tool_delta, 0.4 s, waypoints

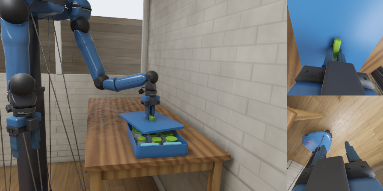R -386 328 679, 0 100 0, -36 0 -93, 62. L 47 333 1159, 0 100 0, -89 0 -45, 18. Base. Camera 434, 1 18 98, 100 -4 0

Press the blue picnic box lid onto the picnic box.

R500500500 L588526499500500522483 B500500500
